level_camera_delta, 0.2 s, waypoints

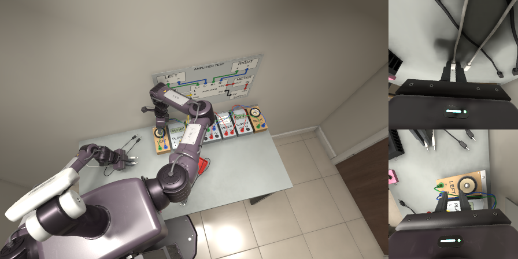R -194 1122 567, -16 95 -27, -12 25 96, 27. L -364 1252 409, 49 87 7, -14 0 99, 11. Base. Camera 2067, 0 89 45, 100 0 0

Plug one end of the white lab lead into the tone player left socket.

R500500500500500500500 L499496499500500500489 B500500500
